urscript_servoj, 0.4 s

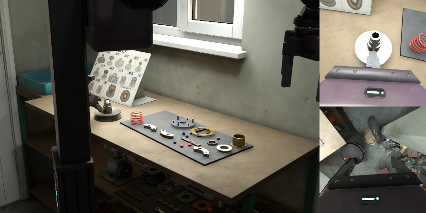R joints 147 4 125 116 31 36 149, 343 -495 1227, 0 0 -100, 0 -100 0, 110. L joints -31 4 75 66 -52 -4 -1, 99 615 850, 62 34 -71, 47 -88 0, 0. Torso joints 939. Base. Camera -236 -1201 1466, 31 90 -31, 94 -33 0
servoj([2.5590, 0.0737, 2.1839, 2.0214, 0.5396, 0.6322, 2.5924]) # right
rq_move(0) # right
servoj([-0.5332, 0.0736, 1.3132, 1.1447, -0.9086, -0.0663, -0.0247]) # left
rq_move(255) # left
set_torso([0.939])
set_base([0.000, 0.000, 0.0000])

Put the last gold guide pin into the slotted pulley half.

servoj([2.5586, 0.0736, 2.1849, 2.0208, 0.5394, 0.6324, 2.5933]) # right
servoj([-0.5278, 0.0786, 1.3097, 1.1474, -0.9040, -0.0736, -0.0200]) # left
set_base([0.000, 0.000, -0.0004])
